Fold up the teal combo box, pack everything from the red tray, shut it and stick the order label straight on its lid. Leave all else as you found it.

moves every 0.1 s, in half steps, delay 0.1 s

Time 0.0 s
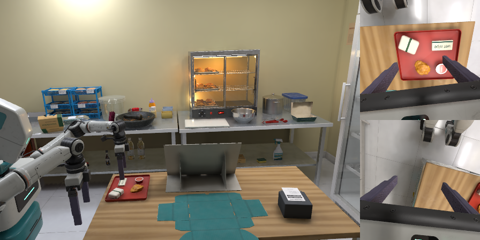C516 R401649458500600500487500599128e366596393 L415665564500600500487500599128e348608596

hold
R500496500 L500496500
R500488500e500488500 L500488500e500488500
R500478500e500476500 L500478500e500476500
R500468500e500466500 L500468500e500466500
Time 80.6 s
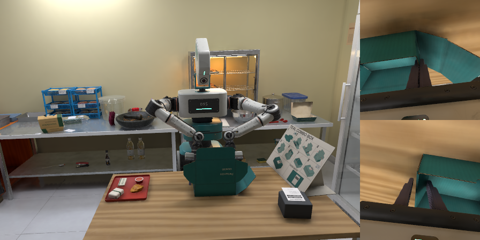C516 R512687562492585447600508497017e456587604 L566685561500582442600500501001e633600615

R500508494459490484491e451568509
R500506496476494491500e468546509
R499510497493500497497
R499514497
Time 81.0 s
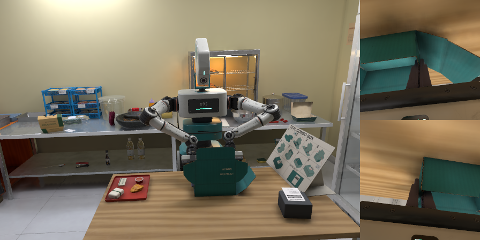C516 R512687562501573431600500501006e450596605 L566685561500582442600500501001e633600615

R501516498
R499518497
hold
hold
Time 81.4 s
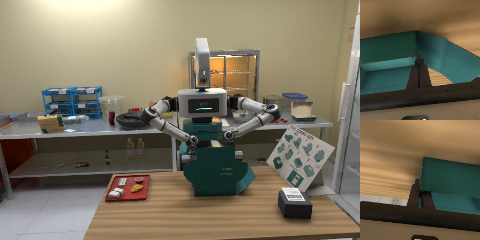C516 R512687562500573431600500501005e450596605 L566685561500582442600500501001e633600615

hold
R501502498500500500500 L501502498
hold
hold
hold
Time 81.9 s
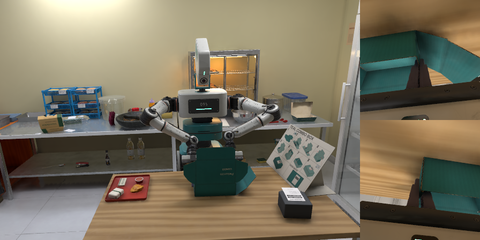C516 R512687562500573431600500501005e450596605 L567685561500582442600500501001e634600615

hold
R501500498501500498510
R501500498503500499508
R501498498
R501498498501500498497
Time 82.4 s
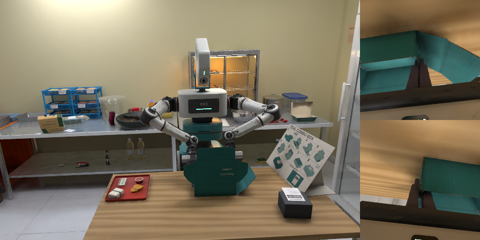C516 R513687562501573432600500501014e450596605 L567685561500582442600500501001e634600615

R498500499500500500497 L500504500500500500500
R500500500500500500497
R500502500
R500504500
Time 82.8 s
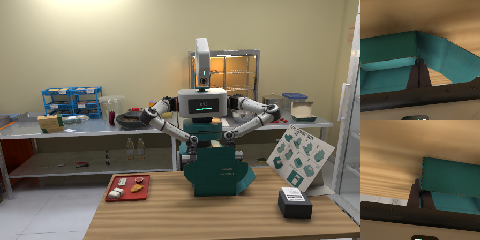C516 R512687562500573432600500501005e450596605 L566685561500582442600500501001e634600615

R500506500501500498509
R500506500
R500508500
R500510500
R500512500
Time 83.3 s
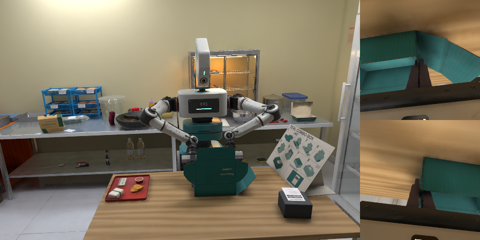C516 R512687562501573432600500501006e449597605 L566685561500582442600500501001e633600615

R500514500
R500516500
R500516500
R500518500
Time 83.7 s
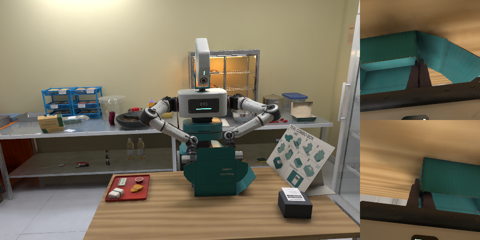C516 R512688561501573431600500501006e450597605 L566685561500582442600500501001e633600615

hold
R499518502
hold
R499516502
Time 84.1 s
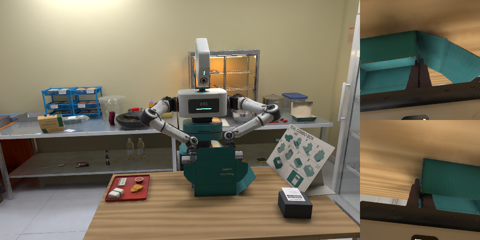C516 R512689561501572431600500501006e450598605 L566685561500582442600500501001e633600615

hold
hold
L500502500500500500521
hold
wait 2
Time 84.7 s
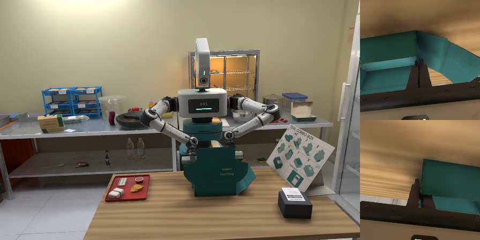C516 R512689561501573431600500501006e450598605 L567685561500582442600500501003e633600615

hold
hold
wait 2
L499492497504500500500
L500446496522500500500e507476503
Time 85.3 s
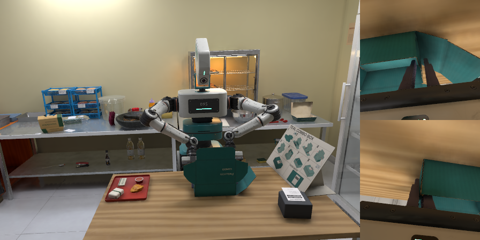C516 R512689561501573431600500501006e450598605 L567685561500582443600500501022e633599615

L491400496539500500488
L448406497540500501500
L394436495538500502478
L365468494533500502500
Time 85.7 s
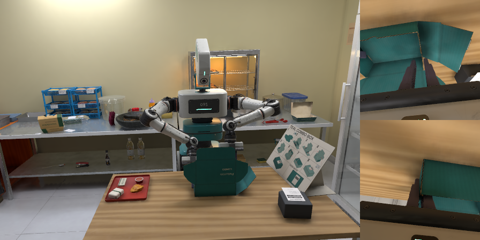C516 R512689561501573431600500501006e449598605 L559668561500593465600500501022e624591610

L356484495528502506500e368500463
L356502495521504517500
L358512494517504528500
L389534493511504528500
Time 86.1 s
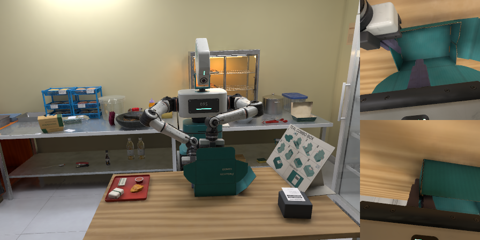C516 R512689561501573431600500501006e450598605 L528665560491598485600509500000e598595605

L426550492505502519500
L462548494
L485534494499500504500
L498524495
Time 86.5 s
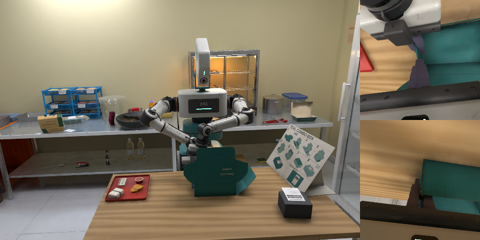C516 R512689561501573431600500501006e450598605 L513674559480597490598520499000e591602605

L500524496499500502500
L500530494
L500534494
L500536494e496506500
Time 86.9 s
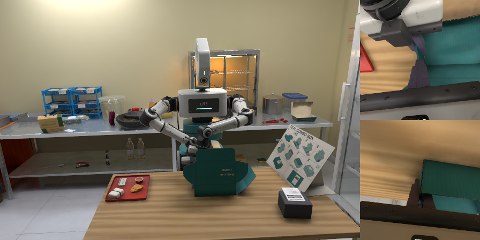C516 R512689561502573432600499501006e449598605 L513674559478597490598522499000e591603605

Le496504500
hold
hold
hold
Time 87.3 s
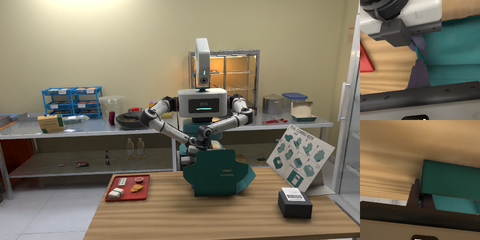C516 R512689561502573432600499501006e449598605 L513674559478597490598522499000e591602605

hold
hold
hold
hold
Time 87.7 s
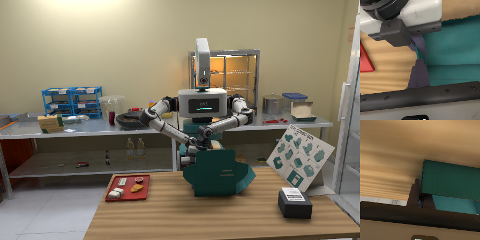C516 R512689561502573432600499501006e449598605 L513674559478597490598522499000e591602605

L502532494
L504516495
L506498496
L505484498
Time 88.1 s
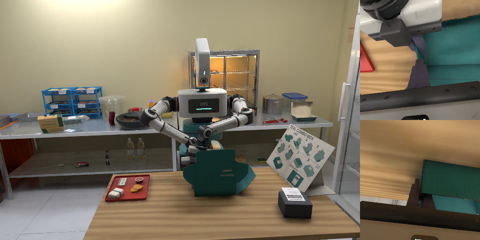C516 R512689561501573432600499501006e449598605 L513674559478597490598522499000e591601605

L505474498
L503482499
hold
L500500500
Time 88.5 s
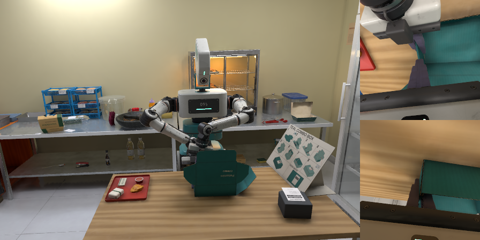C516 R512689561501573432600500501006e450598605 L514670559479597489598521499000e592599605

hold
L501502498
L499512497
L497524497
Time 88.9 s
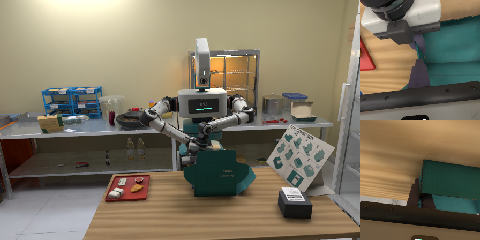C516 R512689561501573432600500501006e450598605 L514671559479597489598521499000e592600605

L497530497
L498532499
L498532499
L499540497
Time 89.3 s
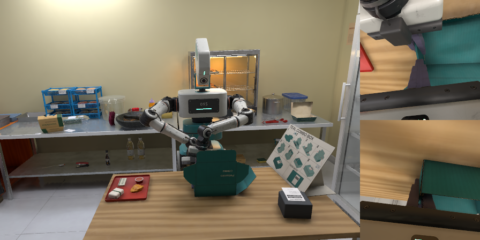C516 R512689561501573432600499501006e449598605 L513674558478597489598522499000e591602605

L499542497
hold
L501542498
R501508503501500503509
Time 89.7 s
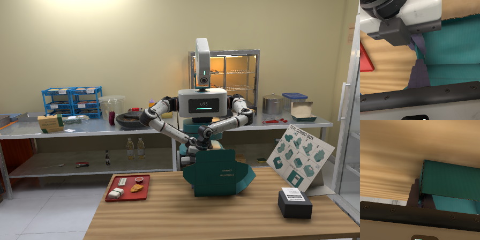C516 R512690561502573432600499501007e449598605 L513675558478597489597522499000e591603605

hold
hold
hold
hold
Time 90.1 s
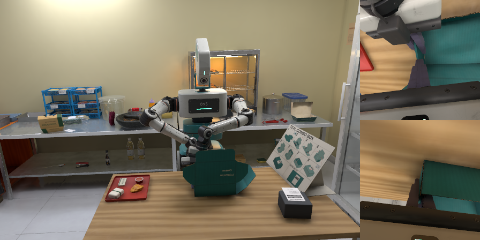C516 R512690561502573432600499501007e449598605 L513675558478597489597522499000e591603605

hold
hold
hold
hold
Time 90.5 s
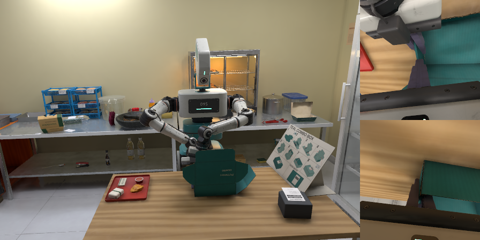C516 R512690561502573432600499501007e449598605 L513675558478597489597522499000e591603605

R502504501501502503513
R503502499501500503529
R503500499500500500500
R501498498
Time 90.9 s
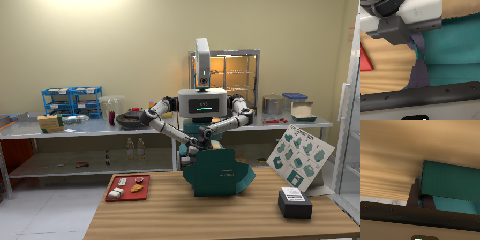C516 R512690561501573432600500502009e449598605 L513675558478597489597522499000e591603605

R499498497
R499498497 L506536502
L509522504
L511506504
